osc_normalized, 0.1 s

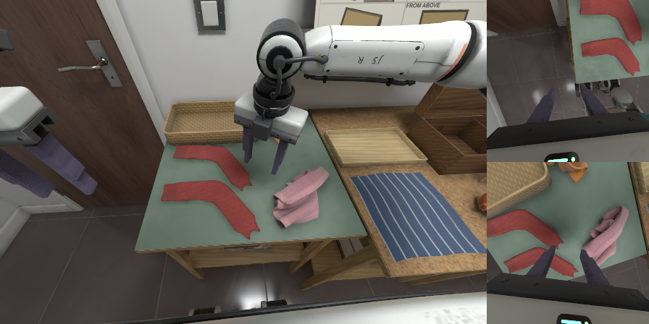R 437 -78 920, 4 2 -100, -54 -84 -4, 64. L 341 280 1008, 0 0 -100, 0 -100 0, 62. Base. Head -5 50. Camera 147 -7 1274, 64 -6 -77, -9 -100 0

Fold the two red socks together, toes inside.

[0.015, 0.057, -0.098, 0.020, -0.012, -0.196, 0.16, -0.001, -0.003, 0.000, 0.000, 0.000, 0.000, 0.21, 0.000, 0.000, 0.000, 0.000, 0.000]
